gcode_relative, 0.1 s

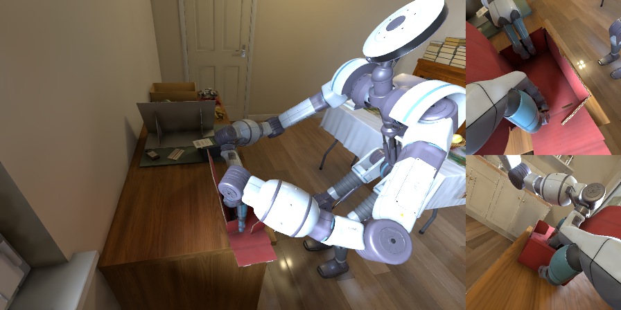R 712 7 33, 0 32 -95, 5 95 32, 10, tips 21 54 150, 30 84 154, 5 85 155. L 748 215 23, -9 39 -92, -4 92 39, 0, tips 24 -49 151, 29 -69 152, 6 -68 151. Base. Camera 926 737 726, -21 -80 -56, -97 23 4

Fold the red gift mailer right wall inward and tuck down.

T1 G91 G1 X0.2 Y1.4 Z-1.1 A-2.2 B0.0 C0.0 S0.0
